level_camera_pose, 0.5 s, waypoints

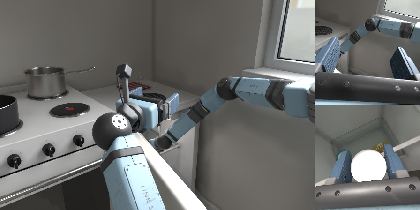R -15 684 1209, -31 55 78, 93 -1 38, 58. L -3 200 587, 49 -11 86, 87 0 -50, 94. Camera 1285, 0 35 94, 100 -1 0
R496671552469555578593499538058 L499550397549489586587500450094

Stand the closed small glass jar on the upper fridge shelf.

R477672566456555571585500552048
